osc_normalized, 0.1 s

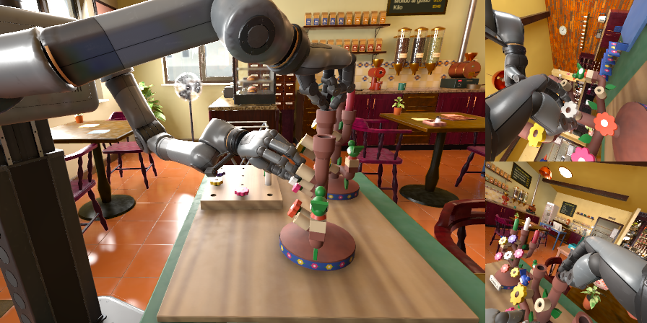R 753 97 318, 10 54 -83, 64 60 47, 0, tips 15 40 123, 24 51 125, 6 54 124, -13 42 61. L 701 92 175, 85 10 -51, -45 66 -61, 30, tips 17 -22 124, 26 -70 124, 6 -66 123, -14 -43 56. Base. Camera 825 -409 369, -41 86 -31, 91 42 -2

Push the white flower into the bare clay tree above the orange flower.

[0.000, 0.000, 0.000, 0.000, 0.000, 0.000, 1.00, 0.000, 0.000, 0.000, 0.000, 0.000, 0.000, 0.000, 0.000, 0.000, 0.000, 0.000, 0.000, 0.048, -0.003, -0.016, -0.002, -0.002, -0.004, 0.68, 0.000, 0.000, 0.000, 0.000, 0.000, 0.000, 0.000, 0.000, 0.000, 0.000, 0.000, 0.000, 0.000, 0.000, 0.000]
